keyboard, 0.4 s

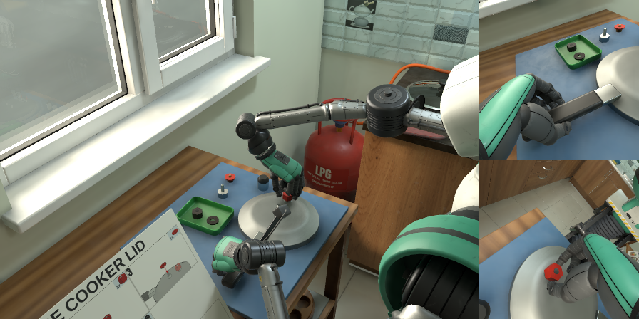R 106 750 940, 0 100 -2, 94 -1 -33, 15, tips 15 26 125, 15 67 126, 6 43 74, -10 40 66, -21 39 59. L -15 774 725, 19 91 36, 84 4 -54, 26, tips 15 -25 124, 20 -67 126, 4 -66 125, -13 -65 121, -28 -64 109. Base. Camera 819, -1 56 83, 100 3 0

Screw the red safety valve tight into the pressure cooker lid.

R> e19 x15 thumb 1 5 -1 index 1 -4 -2 L> x15 thumb 0 0 -1 ring -1 0 1
